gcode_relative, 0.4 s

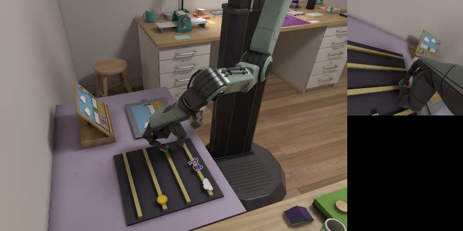R 358 -517 22, 1 1 -100, -51 -86 -1, 14, tips 23 33 129, 24 78 131, 8 53 78, -13 51 69. Base. Camera 940 -638 577, -78 20 -59, 25 97 -1

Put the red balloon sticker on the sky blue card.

G91 G1 X-60.7 Y-11.2 Z5.6 A-0.4 B0.7 C0.0 S0.0
